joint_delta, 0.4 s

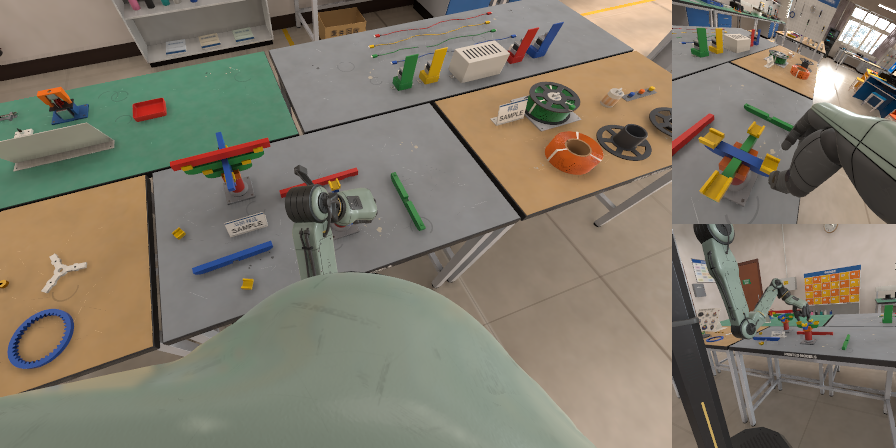R joints -21 2 128 -37 -105 69, 526 47 190, 24 12 -96, 48 -88 1, 25, tips 19 26 149, 19 87 151, 8 52 89, -13 48 79. Torso joints 726. Base. Head 10 60. Camera 96 12 870, 49 9 -87, 17 -98 0

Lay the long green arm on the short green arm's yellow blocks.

R501500509498492493501t500500500i500500500m500500500r500500500 B500500500
